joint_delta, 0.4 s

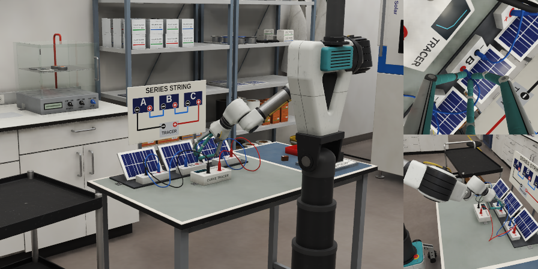R joints 78 44 -119 97 17 -40 90, 723 -188 80, 68 9 -73, 71 15 68, 10, tips 0 -17 199, 7 4 198, -8 3 198. Torso joints 468. Base. Camera -960 1460 687, 69 -69 -22, -70 -71 1

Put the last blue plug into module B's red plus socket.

R472496508482475508511490t500500500i488497496m513497495 B500500500
